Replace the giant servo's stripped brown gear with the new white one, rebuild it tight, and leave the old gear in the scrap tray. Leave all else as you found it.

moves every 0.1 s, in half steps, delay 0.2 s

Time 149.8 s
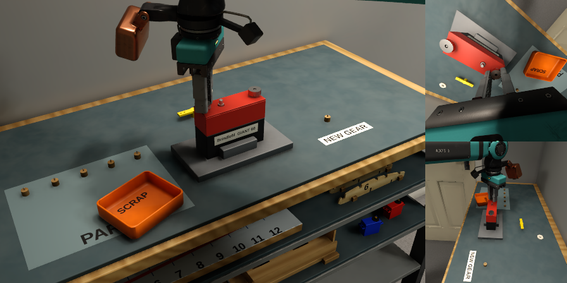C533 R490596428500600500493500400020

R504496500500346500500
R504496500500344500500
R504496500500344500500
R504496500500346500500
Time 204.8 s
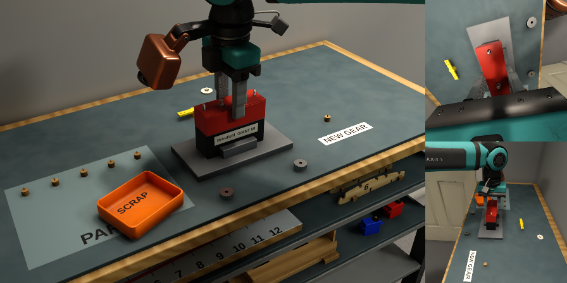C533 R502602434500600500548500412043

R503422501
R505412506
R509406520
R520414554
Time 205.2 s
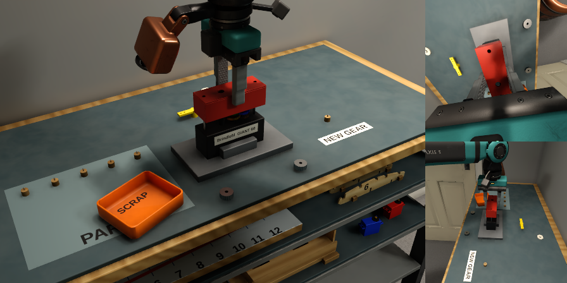C533 R502592434500600500548500412043

R532428591
R544452621
R547474639
R550496644
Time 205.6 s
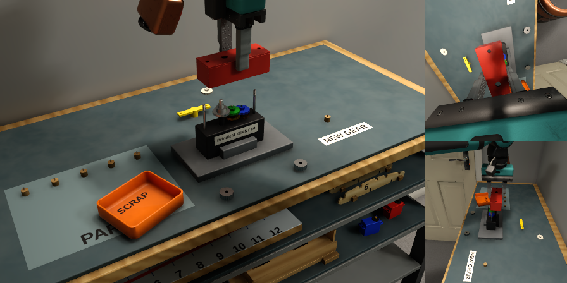C533 R505580445500600500548500412043

R550512644
R544546627
R536582604
R526616567
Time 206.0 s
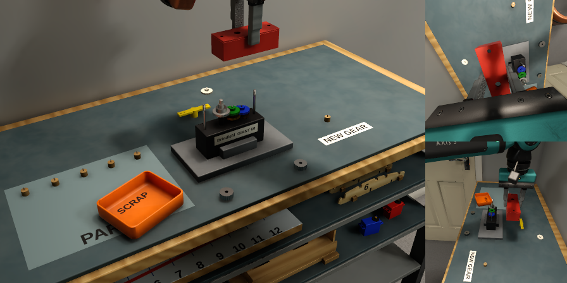C533 R512582466500600500548500412043

R515638537
R508642514
R503636503
R504612500
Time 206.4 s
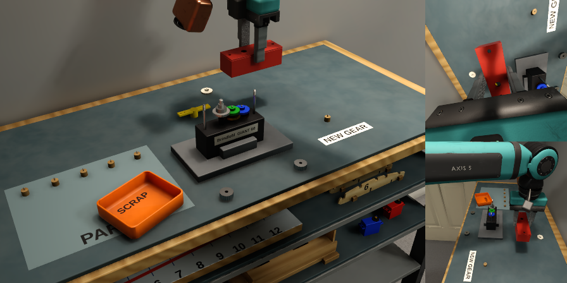C533 R515601475500600500548500412043

R504584498
R504554498
R504530498
R502514499
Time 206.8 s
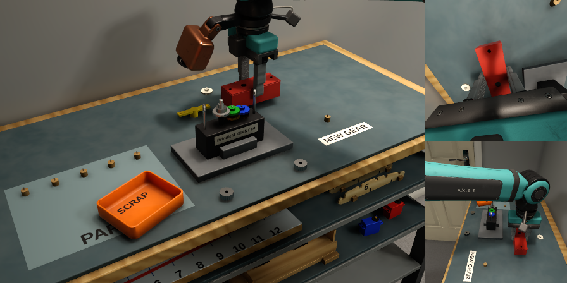C533 R515616475500600500548500412043

R502504499500500500519
hold
hold
hold
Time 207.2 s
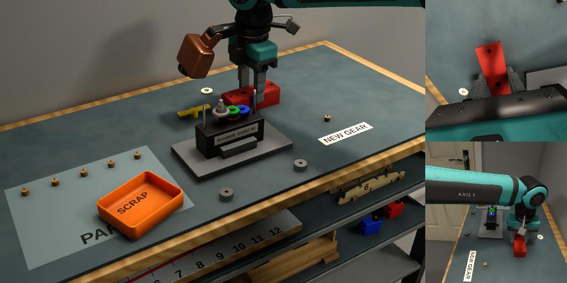C533 R515618475500600500548500412062

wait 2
R502480499
R502460499
R502430499
R501406493
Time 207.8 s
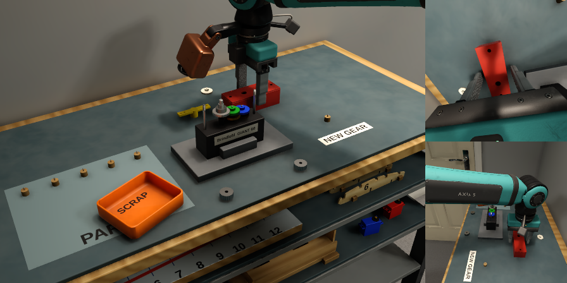C533 R515617475500600500548500412062

R494386476
R485378452
R472394418
R459422391500502500460
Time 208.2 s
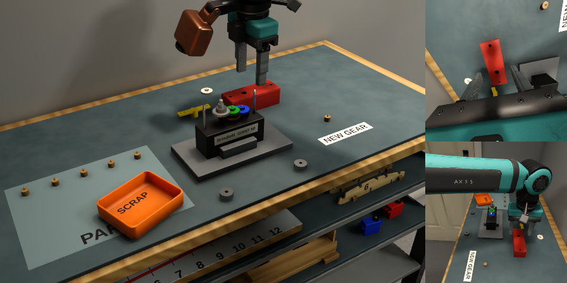C533 R514602473500600500548500412062

R452454370
R446476357
R447488355
R448494361
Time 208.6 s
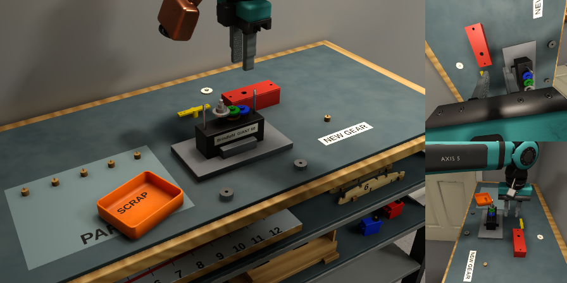C533 R507592455500600501547500412022

R457496381
R467498407
R479498439
R489498466
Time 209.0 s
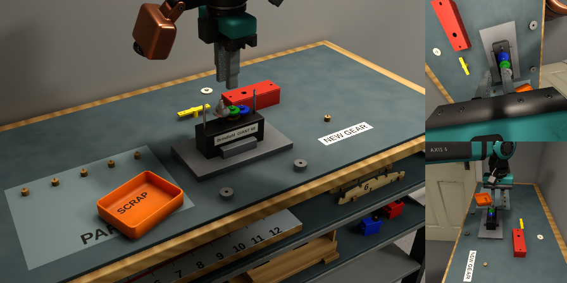C533 R500592436501600501547500412022

hold
hold
R503496497
hold
